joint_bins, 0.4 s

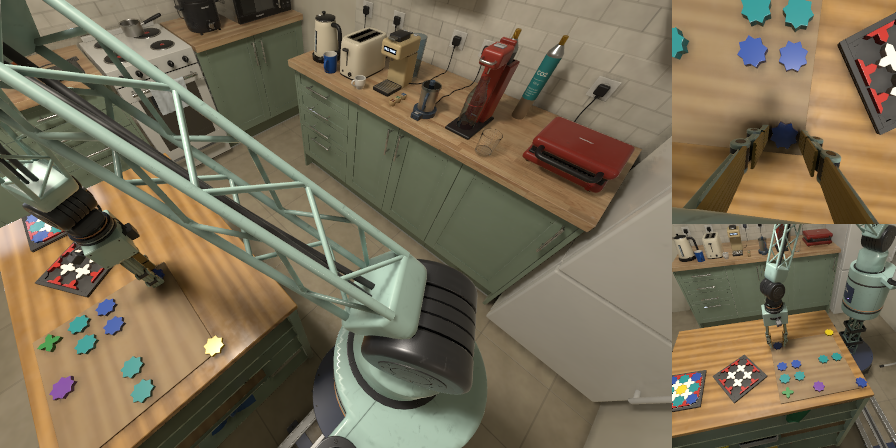R joints -27 52 106 0 22 -62, 705 344 41, 0 0 -100, 100 -2 0, 60. Torso joints 262. Base. Camera 33 160 821, 43 -40 -81, -68 -73 0

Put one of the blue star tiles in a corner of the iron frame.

128 128 128 128 128 128 59 128 128 128 128
